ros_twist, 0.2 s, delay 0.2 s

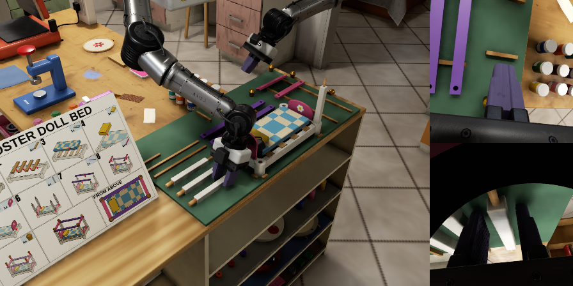R 644 -336 32, 5 -34 -94, 99 14 0, 33. L 374 -36 151, -9 -60 -79, -97 -12 21, 0. Base. Camera 1293 -849 817, -63 46 -63, 59 81 1

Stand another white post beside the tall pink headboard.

right_twist: {linear: {x: 0.000, y: 0.000, z: 0.000}, angular: {x: 0.00, y: 0.00, z: 0.00}}
right_gripper: {position: 0.000}
left_twist: {linear: {x: 0.000, y: 0.000, z: 0.000}, angular: {x: 0.00, y: 0.00, z: 0.00}}
left_gripper: {position: 0.000}
cmd_vel: {linear: {x: 0.000, y: 0.000}, angular: {z: 0.00}}
